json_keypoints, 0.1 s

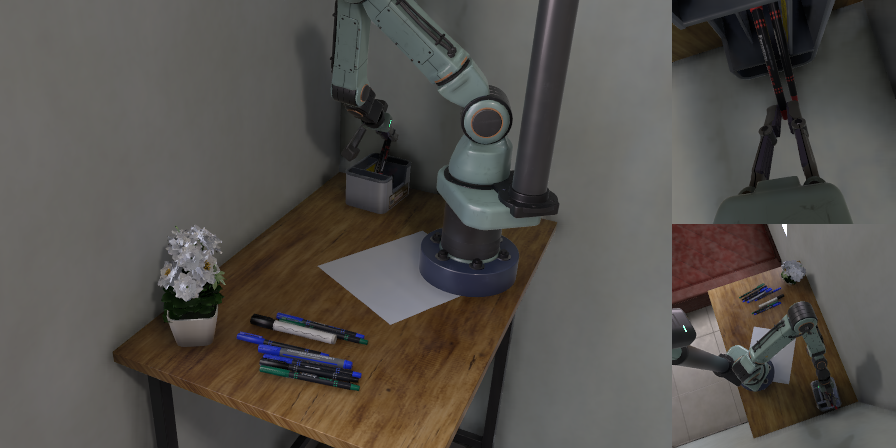R 58 -330 136, -48 -64 -60, 79 -62 3, 8. Camera 463 1002 661, -19 -86 -47, -98 21 2
{"arm": {"points": [115.5, -253.3, 207.9, 46.8, -321.6, 135.8, 68.9, -338.9, 136.5]}}

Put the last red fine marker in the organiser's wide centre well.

{"arm": {"points": [115.5, -253.4, 208.1, 49.9, -324.2, 136.1, 65.7, -336.5, 136.7]}}
